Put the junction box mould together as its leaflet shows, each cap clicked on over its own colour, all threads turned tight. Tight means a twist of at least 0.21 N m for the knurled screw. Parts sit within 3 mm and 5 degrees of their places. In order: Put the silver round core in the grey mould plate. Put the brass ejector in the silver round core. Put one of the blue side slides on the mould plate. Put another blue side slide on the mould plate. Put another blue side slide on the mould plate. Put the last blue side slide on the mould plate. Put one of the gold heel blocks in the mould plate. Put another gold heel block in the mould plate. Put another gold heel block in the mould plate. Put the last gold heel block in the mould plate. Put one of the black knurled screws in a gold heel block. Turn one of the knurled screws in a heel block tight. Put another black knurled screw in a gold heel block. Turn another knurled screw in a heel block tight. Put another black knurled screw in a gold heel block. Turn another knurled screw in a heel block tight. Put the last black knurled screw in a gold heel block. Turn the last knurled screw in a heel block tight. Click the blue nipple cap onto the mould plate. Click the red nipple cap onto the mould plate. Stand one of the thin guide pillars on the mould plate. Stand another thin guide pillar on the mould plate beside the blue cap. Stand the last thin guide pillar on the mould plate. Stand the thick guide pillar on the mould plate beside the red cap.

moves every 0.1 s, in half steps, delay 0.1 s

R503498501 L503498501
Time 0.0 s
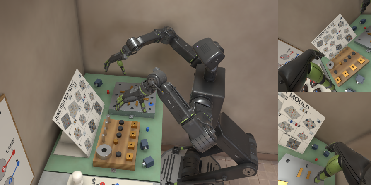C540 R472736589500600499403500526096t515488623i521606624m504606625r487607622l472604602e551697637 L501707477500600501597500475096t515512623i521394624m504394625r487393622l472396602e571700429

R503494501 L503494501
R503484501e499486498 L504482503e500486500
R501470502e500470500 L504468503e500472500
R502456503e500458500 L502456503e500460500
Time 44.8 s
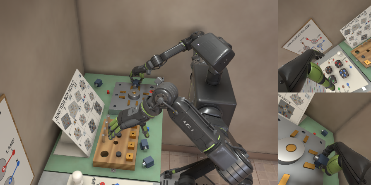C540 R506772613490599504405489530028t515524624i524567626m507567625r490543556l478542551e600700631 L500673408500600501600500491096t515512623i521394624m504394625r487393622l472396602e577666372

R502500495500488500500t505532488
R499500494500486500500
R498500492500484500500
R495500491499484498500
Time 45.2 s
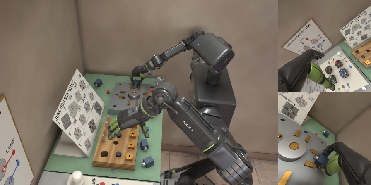C540 R506772612489599504404489524028t516524624i523567626m507567625r490543556l478542551e601700631 L500673408500600501600500491096t515512623i521394624m504394625r487393622l472396602e577666372

R494500490499484498500
R493500488500486500500
R496500489500490500500
R498500492500494500500
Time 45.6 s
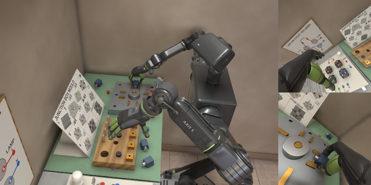C540 R505772610490599502401489512028t516524624i523567626m507567625r490543556l478542551e600700631 L500673408500600501600500491096t515512623i521394624m504394625r487393622l472396602e577666372

hold
hold
R498500488
R496498477
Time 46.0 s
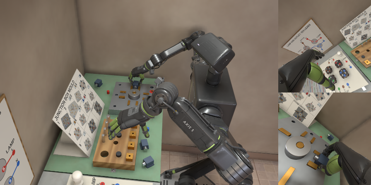C540 R505772610490599502401489511028t516524624i523567626m507567625r490543556l478542551e600700631 L500673408500600501600500491096t515512623i521394624m504394625r487393622l472396602e577666372

R497498470
R496496472
R497496479
R497496483
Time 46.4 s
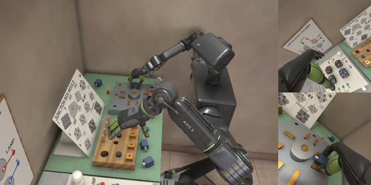C540 R504772604490599502401490511028t516524624i523567626m507567625r490543556l478542551e598701631 L500673408500600501600500491096t515512623i521394624m504394625r487393622l472396602e577666372

hold
Rt503532488
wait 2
R499498498t501517496i499491498m499493498
Rt501500500i500500501m500499500
Rt500498500i500502500m500502500
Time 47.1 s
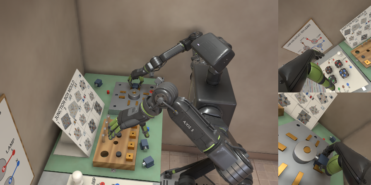C540 R504771603489599502401489511030t515523625i523568626m506567626r490543556l478542551e597701631 L500673408500600501600500491096t515512623i521394624m504394625r487393622l472396602e577666372

Rt500497500i500504500m500504500
Rt500492500i500511499m500510500r500499502l500499501
R500496500i500509499r500500504l500500503
R501486502t500496500m500505500r500499504l500499503
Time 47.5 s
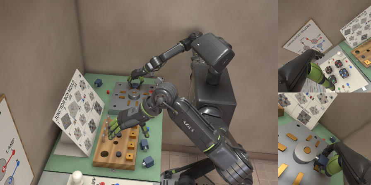C540 R503771602490599502401489511046t515515625i523577626m507576626r490543558l478541552e597701631 L500673408500600501600500491096t515512623i521394624m504394625r487393622l472396602e577666372

R501474502t500501500i500501500r500497504l501498505
R502470499r500497504l501498504
R502472499i500499500r500499505l500500503
R500480500500498500500l500500502
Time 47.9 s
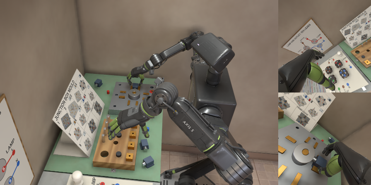C540 R504766602489599502401489511047t515516625i523578625m507578626r490540564l478539557e599700631 L500673408500600501600500491096t515512623i521394624m504394625r487393622l472396602e577666372

Rr500500502l500500502
Rr500500501
hold
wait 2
R485484506500502500500t500499500i500501500m500501500
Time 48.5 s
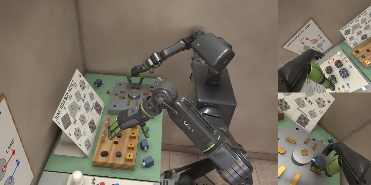C540 R504765603490599502401489510046t515516625i523577625m507578626r490540566l478539559e599700631 L500673408500600501600500491096t515512623i521394624m504394625r487393622l472396602e577666372

R464472513500506500500
R430476523501510502500
R404488533501512502500
R389496539499512503500
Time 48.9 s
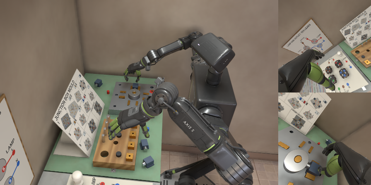C540 R493761606489599503402489515048t515516625i523578625m507578626r490540566l478539559e589704631 L500673408500600501600500491096t515512623i521394624m504394625r487393622l472396602e577666372

R385498540499514503500
R386504539501514502500
R387508540502514503500
R389516539502516503500e401520466
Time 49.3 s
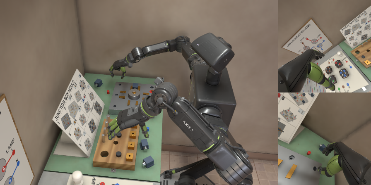C540 R471761614489599503404488524048t515515625i523578625m507578626r490540566l478539559e573709629 L500673408500600501600500491096t515512623i521394624m504394625r487393622l472396602e577666372

R391522538502516503500
R401524535502512503500
R415526532502510503500
R442528523503508505500
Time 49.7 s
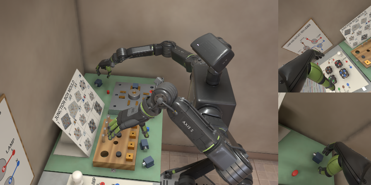C540 R446767623488599504407488534048t515515625i523578625m507578626r490540566l478539559e548714618 L499673408500600501600500491096t515512623i521394624m504394625r487393622l472396602e577666372

R470530512502506503500
R490526506
R497518504
R501514502
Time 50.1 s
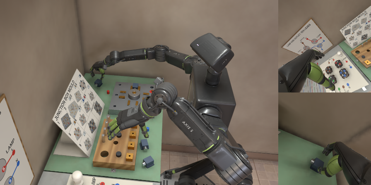C540 R439773626487599505408486537048t515515625i523578625m507578626r490540566l478539559e543717614 L500673408500600501600500491096t515512623i521394624m504394625r487393622l472396602e577666372

R501510502
hold
hold
hold
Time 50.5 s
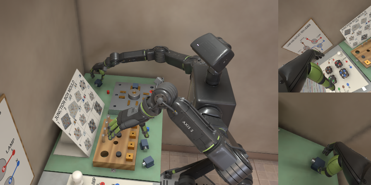C540 R439775626487599505408486537048t515515625i523578625m507578626r490540566l478539559e543718613 L500673408500600501600500491096t515512623i521394624m504394625r487393622l472396602e577666372

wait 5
R503496501
hold
hold
hold
R504514503
R506530503503500501500
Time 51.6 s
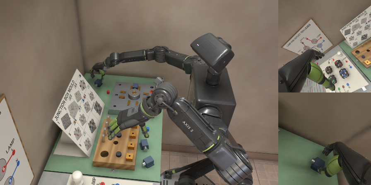C540 R439775626487599505408486537048t515515625i523578625m507578626r490540566l478539559e543718613 L500673408500600501600500491096t515512623i521394624m504394625r487393622l472396602e577666372

R505538502
R503534501
R501520502
R503506501
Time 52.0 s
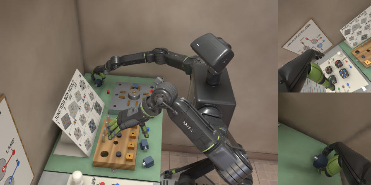C540 R440783627487599506408485537048t515515625i523578625m507578626r490540566l478539559e543721612 L500673408500600501600500491096t515512623i521394624m504394625r487393622l472396602e577666372

hold
hold
Rt500507500i500494500m500493500
Rt500513500i500488500m500487500
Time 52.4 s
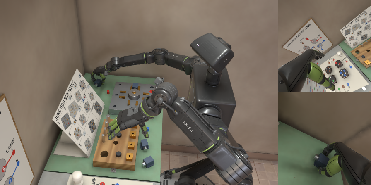C540 R440783627487599506408485537045t515517625i523577625m507577626r490540566l478539559e543721612 L500673408500600501600500491096t515512623i521394624m504394625r487393622l472396602e577666372

Rt500512500i500488500m500487500
Rt500511500i500489500
Rt501510497i499496499m499495497r500500499l501500499
Rt502522493i499492497m499490495r500500497l501500497
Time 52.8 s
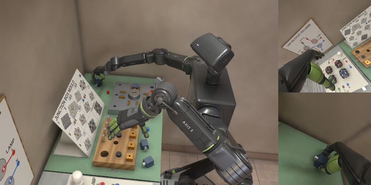C540 R440783627487599506408485537030t515524626i524569626m507569627r490540566l479539559e543721612 L500673408500600501600500491096t515512623i521394624m504394625r487393622l472396602e577666372

Rt503531488i498487495m499486493
R502498499t503529489r500500497l501500497
Rt503531488i498483495m499482493r500500497
Rr500500497l500500498
Rr500500497l500500498
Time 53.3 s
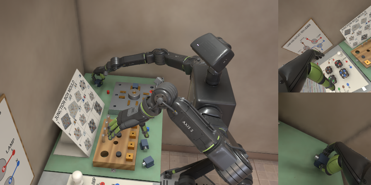C540 R440783627487599506408485537028t515526624i523569625m506569625r490540561l479540555e543721612 L500673408500600501600500491096t515512623i521394624m504394625r487393622l472396602e577666372

R502494499
R502476499r500501497l500501498
R502454499
R501426502
R504410495498502501500r499501499l500501499
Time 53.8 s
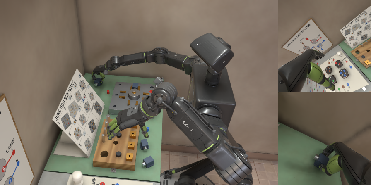C540 R440778627487599506408486537028t515525624i523569625m506568625r491541558l479540552e544718614 L499673408500600501600500491096t515512623i521394624m504394625r487393622l472396602e577666372

R520418478498520501500
R536438457500540500500
R547460441502558499500m500484494r500501499l500501499
R556476432500570500500
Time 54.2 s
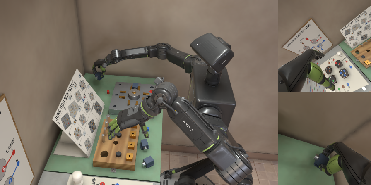C540 R445764621488599509418485555028t515525624i523569625m506568625r490541557l478541552e546713617 L500673408500600501600500491096t515512623i521394624m504394625r487393622l472396602e577666372

R559486426500576500500
R560488427499576498500
R559486426499576498500e447498454
R560486427501576497500e442478450
